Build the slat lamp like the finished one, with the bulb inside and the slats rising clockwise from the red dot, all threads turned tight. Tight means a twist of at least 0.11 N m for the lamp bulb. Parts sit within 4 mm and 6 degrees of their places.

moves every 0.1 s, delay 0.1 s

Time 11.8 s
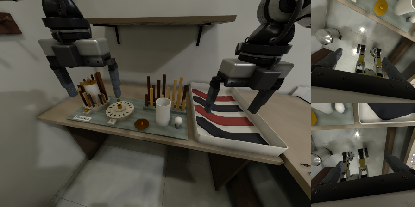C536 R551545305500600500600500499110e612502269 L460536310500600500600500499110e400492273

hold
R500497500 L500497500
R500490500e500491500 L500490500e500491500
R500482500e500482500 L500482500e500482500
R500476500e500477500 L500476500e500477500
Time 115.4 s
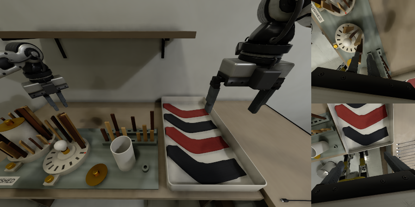C536 R551545306500600500600500499110e612502269 L400569340500600500558500581022e383529271

L556500511500487500500
L556503511500487499500
L556505510500487499500
L556507509500488500500
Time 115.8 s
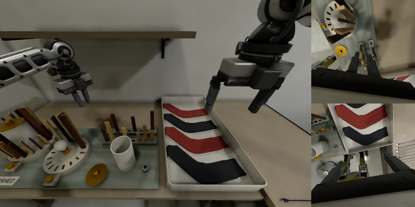C536 R551545306500600500600500499110e612502269 L424569344500600500542500591022e392528282

L556507509500488500500
L555508509500488500500
L555510509500488500500
L555511508500488499500
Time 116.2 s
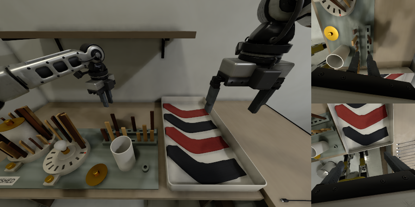C536 R551545306500600500600500499110e612502269 L448572349500600500525500597022e404529293

L555510508501488499500
L555510508501490500500
L555511508500492500500
L553513508500493500500
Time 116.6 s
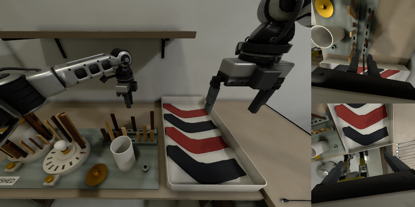C536 R551545306500600500600500499110e612502269 L472576352500600500509500600022e421530301

L549515508501494500500
L536515505501496500500
L522513503
L509507502
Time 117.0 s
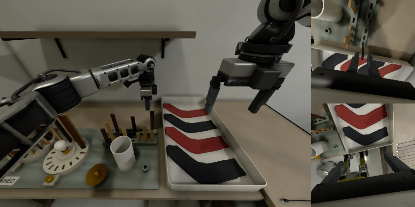C536 R551545306500600500600500499110e612502269 L491582355499600500500500600022e440532305

hold
L500500500
hold
L500501500
L499508500
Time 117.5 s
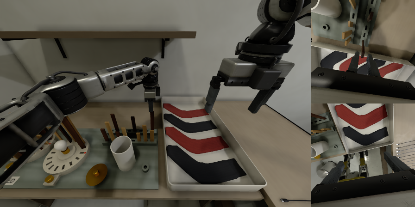C536 R551545306500600500600500499110e612502269 L494584356500600500500500600022e443533305

L499514500
L499516500
L500513500
L500508500
